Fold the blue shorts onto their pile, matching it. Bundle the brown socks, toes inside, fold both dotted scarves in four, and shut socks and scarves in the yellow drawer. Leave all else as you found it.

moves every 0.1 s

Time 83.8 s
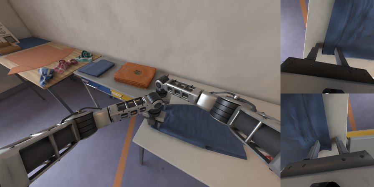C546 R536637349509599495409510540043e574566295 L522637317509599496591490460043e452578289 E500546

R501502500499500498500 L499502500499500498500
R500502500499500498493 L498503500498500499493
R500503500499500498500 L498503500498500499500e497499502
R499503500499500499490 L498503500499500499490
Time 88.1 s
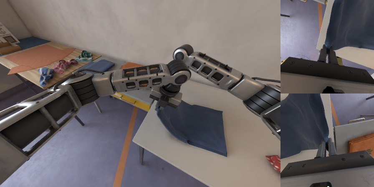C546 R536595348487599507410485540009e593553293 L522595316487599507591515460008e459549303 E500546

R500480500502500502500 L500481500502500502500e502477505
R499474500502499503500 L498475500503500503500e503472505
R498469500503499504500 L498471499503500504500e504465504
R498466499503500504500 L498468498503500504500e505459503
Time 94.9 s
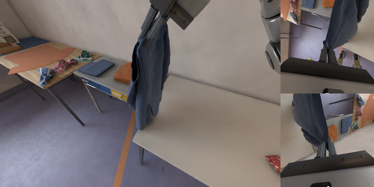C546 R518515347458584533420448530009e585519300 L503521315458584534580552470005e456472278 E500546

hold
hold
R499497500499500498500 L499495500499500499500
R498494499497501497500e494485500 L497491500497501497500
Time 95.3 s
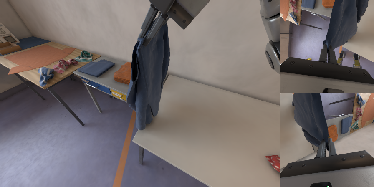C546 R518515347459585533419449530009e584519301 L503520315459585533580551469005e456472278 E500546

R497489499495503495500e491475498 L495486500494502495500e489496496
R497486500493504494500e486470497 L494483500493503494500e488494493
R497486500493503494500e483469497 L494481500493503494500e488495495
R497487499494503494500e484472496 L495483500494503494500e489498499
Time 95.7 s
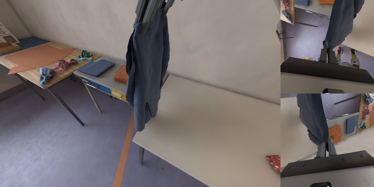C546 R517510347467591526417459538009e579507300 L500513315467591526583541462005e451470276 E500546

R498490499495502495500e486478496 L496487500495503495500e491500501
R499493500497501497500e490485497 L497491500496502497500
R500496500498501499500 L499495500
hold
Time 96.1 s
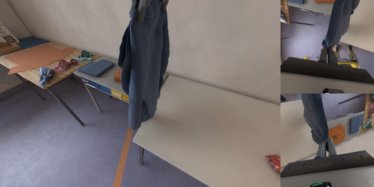C546 R516507346472594521416466543009e574500298 L499509316473594521584534457005e449470277 E500546

hold
hold
hold
hold
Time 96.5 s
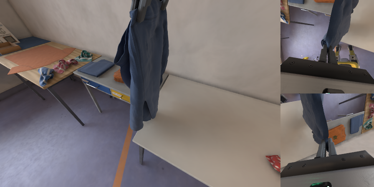C546 R516507346472594521416466543009e574500298 L499509316472594521584534457005e449470276 E500546

B500500503
B500500511
B500500521
L498499500 B500500530
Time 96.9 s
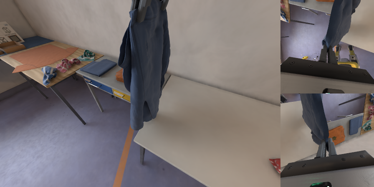C546 R516507346472594521417465543009e574500298 L499509316472594522584535457005e448470277 E500546

R499500500 B500500539
R499500500 B500500547
B500500555
R499499500 B500500562
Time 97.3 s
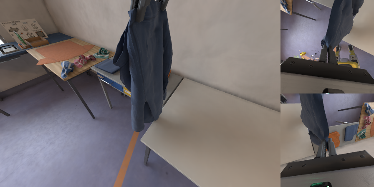C546 R516507346472594521416466543009e574500298 L499509316472594522584535457005e448470276 E500546

R499499500 B500500567
B500500572
B500500576
R499500500 B500500579
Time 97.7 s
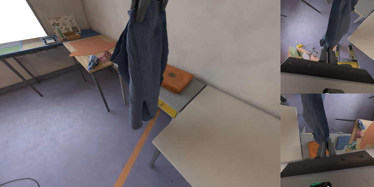C546 R516507346472594521416466543009e574500298 L499509316472594521583534457005e448470276 E500546

L499500500500499499500 B500500581
B500500582
B500500581
B500500579
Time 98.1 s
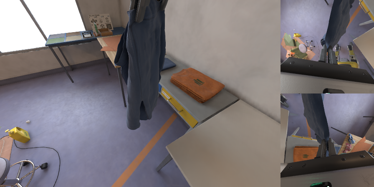C546 R515507347472594521416466543009e574500298 L499509316473594521584534457005e448470277 E500546

B500500576
B500500572
B500500568
B500500562
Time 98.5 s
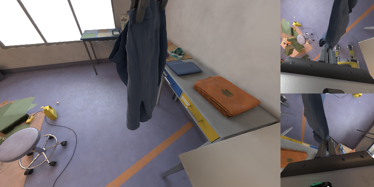C546 R515507347472594521416466543009e572500300 L499509316473594521584533457005e446470275 E500546

R501499499 L501499499 B500500555
B500500548
B500500540
B500500531
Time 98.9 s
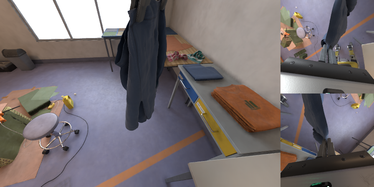C546 R516507346472594521416466543005e574500298 L499509316473594521584533457005e448470277 E500546

R501500500 L501499500500500501500 B500500522
B500500513
R502500500 B498500504
R502500500500500500490 B491500500
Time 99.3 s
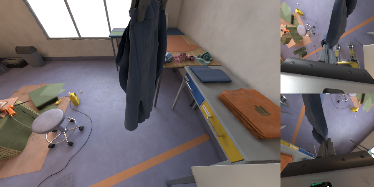C546 R516507346472594521416466543005e574500298 L499509316473594521584534457005e449470276 E500546

R501499499 B480500499
L500499497 B468500500
B458500500
B449500500
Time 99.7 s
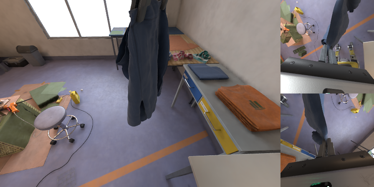C546 R516507346472594521416466543004e574500295 L499509316472594521584534457005e449470274 E500546

B442500500
B437500500
B435500500
B435500500
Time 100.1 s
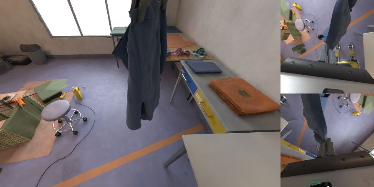C546 R516507346472594521416466543004e574500298 L499509316473594521584534457005e449470277 E500546

B436500500
B440500500
B447500500
B455500500
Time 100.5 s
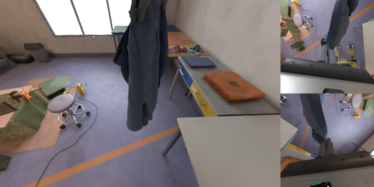C546 R516507346472594521416466543004e574500299 L499509316473594521584534457005e448470277 E500546

B465500500
B475500500
B487500500
B496500498
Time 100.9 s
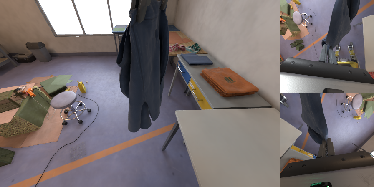C546 R516506346472594521416466543004e574500299 L499509316473594521584534457005e448470277 E500546

B501500492
B501500484
B500500474
L501499498 B499500466
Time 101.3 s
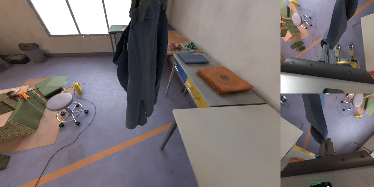C546 R516507346472594521416466543004e574500298 L499509316473594521584534457005e449470277 E500546

B499500458
R501500500 B500500450
R502500500 L501499500 B500500443
B500500437
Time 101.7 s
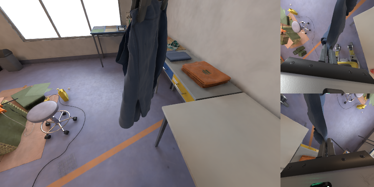C546 R516507346472594521416466543004e575500298 L499509316473594521584534457005e449470277 E500546

B500500432
B500500427
B500500423
L501500499 B500500421
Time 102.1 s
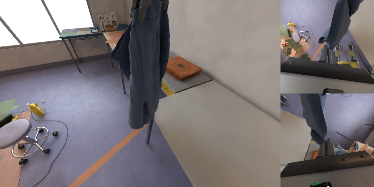C546 R516507346472594521416466543004e577500296 L499509316472594521584534458005e451470278 E500546

B500500419
L500500500500501500500 B500500418
L500499500 B500500418
B500500419
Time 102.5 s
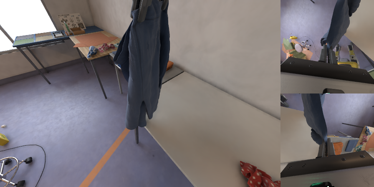C546 R516507346472594521416466543004e577500296 L499509316472594521584534457005e451470278 E500546

B500500421
B500500424
B500500428
B500500433
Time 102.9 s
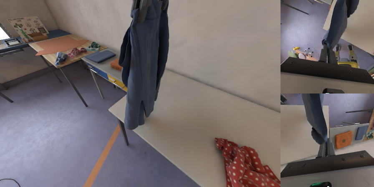C546 R516507346472594521416466543004e575500298 L500509316472594521584534457005e449470277 E500546

B500500438
B500500445
L499500499 B500500452
B500500459
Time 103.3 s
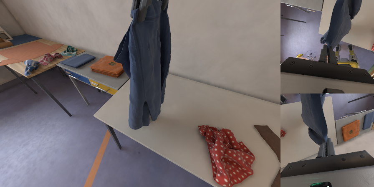C546 R516507346472594521416466543004e574500298 L499509316472594521584534457005e449470277 E500546

B500500467
R499500500 L499499500500500500500 B500500476
B500500485
R498499500
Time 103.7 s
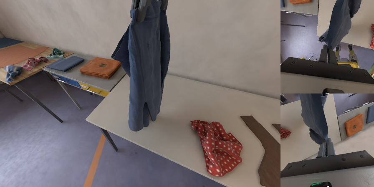C546 R516507346472594521416466543004e574500298 L499509316472594521584534457005e449470277 E500546

hold
hold
R500500500
hold
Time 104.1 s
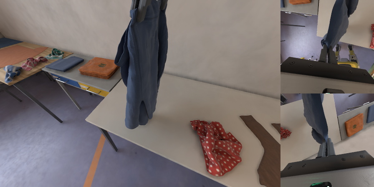C546 R516507346472594521416466543004e574500298 L499509316473594521584534457005e449470277 E500546

hold
hold
hold
hold
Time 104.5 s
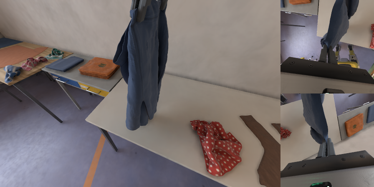C546 R516507346472594521416466543004e574500298 L499509316473594521584534457005e449470277 E500546

hold
hold
hold
hold
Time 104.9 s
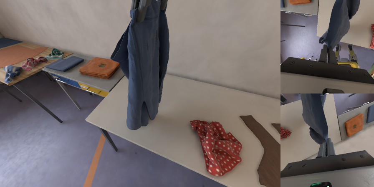C546 R516507346472594521416466543004e574500298 L499509316473594521584534457005e449470277 E500546

hold
hold
B500500499
B500500491
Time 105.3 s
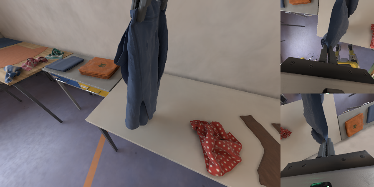C546 R516507346472594521416466543004e574500298 L499509316473594521584534457005e449470277 E500546

B500500476
B500500459
B500500446
R502499499 L502500500 B500500437
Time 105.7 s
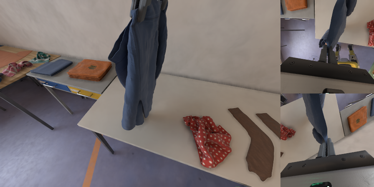C546 R516507346472594521416466543004e574500298 L499509316473594521584534457005e449470277 E500546

B500500432
R501500500 B500500433
R501500500 B500500439
B500500449
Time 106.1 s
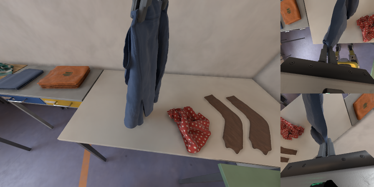C546 R516507346472594521416465543004e574500298 L499509316472594521584534457005e449470277 E500546

L499499499 B500500463
R498500500 B500500480
hold
R497500500 L498499500
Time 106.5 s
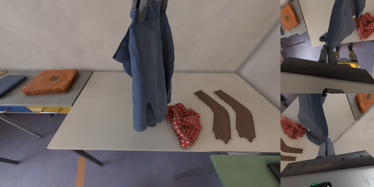C546 R516507346472594521416466543004e574500298 L499509316472594521584534458005e449470277 E500546

hold
hold
R501499500
L500500500
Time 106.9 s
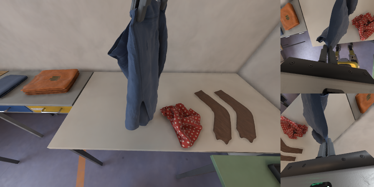C546 R516507346472594521416466543004e574500298 L499509316473594521584534457005e449470277 E500546

hold
hold
hold
hold
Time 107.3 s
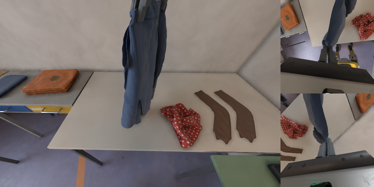C546 R516507346472594521416466543004e574500298 L499509316473594521584534457005e449470277 E500546

R498504500 L499504500
R496510501499499499500e501501500 L497509500499499499500
R493517502498498499500e500501501 L494515501498498499500
R490521503497498499500e497505503 L492519501497498499500
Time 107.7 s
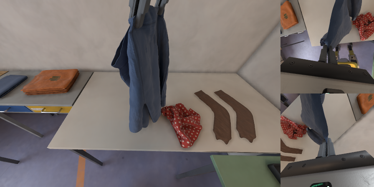C546 R514511347473594519415467542004e574501299 L498513316473594520585533458005e446471278 E500546

R488525503497498498500e494509505 L491523501497498498500
R485527503497497498500 L490525501497497498500
R484528503498497498500 L488525501497497498500
R484527503498497498500 L487525501497497498500
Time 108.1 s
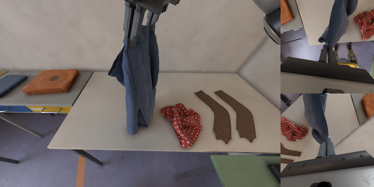C546 R508522348475596514413471540004e571505301 L493523316475596514587529461005e440474282 E500546

R484526503498497498500 L487525502498497498500
R483526504498497498500 L487525502498497498500e484506504
R482526504498497498500 L486524501499497498500
R481525503499497497500 L485523501499497498500
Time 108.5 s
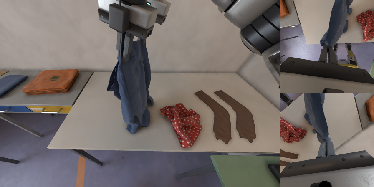C546 R502533350477597510410474536004e565511304 L488533317477597511590526464005e434477284 E500546

R481524503499497497500 L484523502498497497500
R480523503499497498500 L484522502498497497500
R482521503499497498500 L485520502499498498500
R485517502 L487516501499498499500
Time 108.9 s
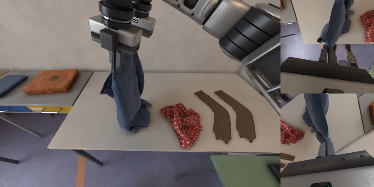C546 R492544351480598507408479532004e557515305 L481544318480598508592522468005e426482286 E500546

R489512501499499499500 L491511500
R493508501 L494507500499499499500
R496504500500499499500 L497503500
R499501500
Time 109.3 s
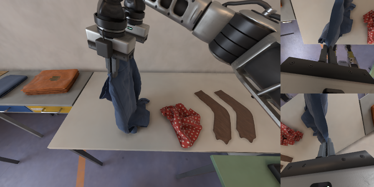C546 R489548351481598506407480531004e553516305 L478548318481598506593520469005e423484286 E500546

hold
hold
hold
L500500500
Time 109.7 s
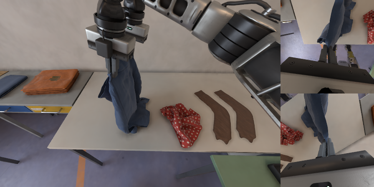C546 R489548351481598506407480531004e553516305 L478548318481598506593520469005e423484286 E500546

hold
hold
hold
hold
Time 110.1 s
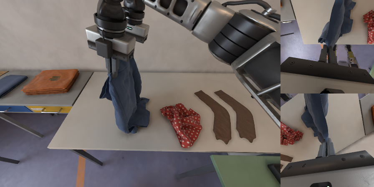C546 R489548351481598506407480531004e553516305 L478548318481598506593520469005e423484286 E500546

hold
B500500501
B502500509
B507500525
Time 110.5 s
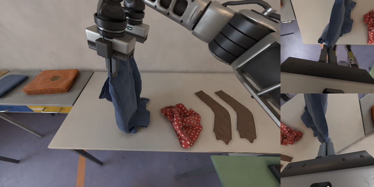C546 R489548351481598506407480531004e553516305 L478548318481598506593520469005e423484286 E500546

R498500500 B512500543
L498500501 B515501556
L498500501500499499500 B516501561
B516501557
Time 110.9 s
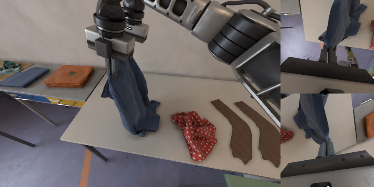C546 R489548351482598506407481531004e553516305 L477548318481598506593520469005e422484286 E500546

B513501547
B508500531
L501499499
R502499499 L502499498
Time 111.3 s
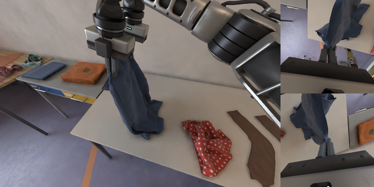C546 R489548351482598506407481531004e553516305 L478548318482598506593519469005e423484286 E500546

hold
hold
L499500501500500500500
hold
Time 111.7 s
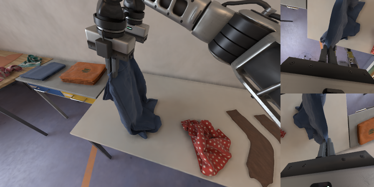C546 R489548351481598506407480531004e553516305 L478548318481598506593520469005e423484286 E500546

hold
hold
hold
hold
